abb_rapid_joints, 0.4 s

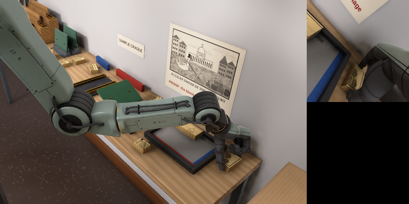R joints 70 22 79 14 -64 -46, 340 -598 25, -14 -22 -97, 85 -53 0, 40, tips 19 16 149, 19 98 150, 8 52 89, -13 48 80. Torso joints 612. Base. Camera -346 -540 646, 80 25 -55, 32 -95 5
MoveAbsJ [70.4,21.9,79.2,13.9,-63.9,-45.7], vmax, fine, tool0;
g_MoveTo 40.0;
Set_thumb [19.1,16.2,148.9];
Set_index [19.2,98.3,150.4];
Set_middle [8.1,52.3,89.4];
Set_ring [-13.3,48.3,79.6];
Set_torso [611.8];
Set_base [0.0,0.0,0.0];

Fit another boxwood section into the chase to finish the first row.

MoveAbsJ [70.5,21.9,81.4,14.0,-66.1,-45.8], vmax, fine, tool0;
g_MoveTo 23.8;
Set_thumb [19.9,26.6,147.7];
Set_index [20.5,88.1,149.0];
Set_middle [8.1,52.3,84.5];
Set_ring [-13.3,48.3,74.7];
